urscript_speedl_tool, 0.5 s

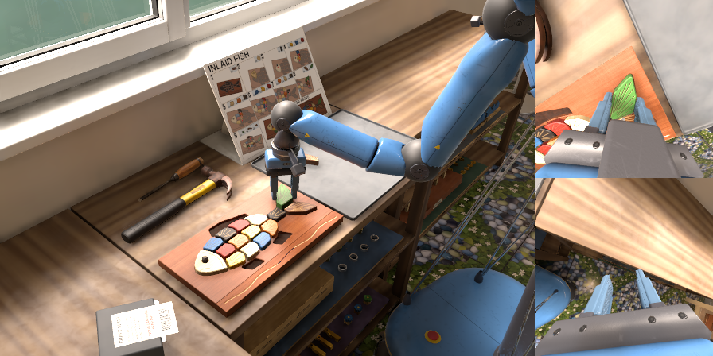R 667 676 1548, -19 88 44, 16 -42 89, 42. L 52 833 1071, 0 100 0, 99 0 12, 41. Base. Camera 876, 1 59 81, 100 -1 0

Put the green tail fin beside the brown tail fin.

speedl(in_tool([0.000, 0.000, 0.000, 0.00, 0.00, 0.00]), a=5) # right
rq_move(142) # right
speedl(in_tool([0.000, 0.000, 0.018, 0.00, 0.00, 0.00]), a=5) # left
rq_move(159) # left
set_base([0.000, 0.000, 0.000])
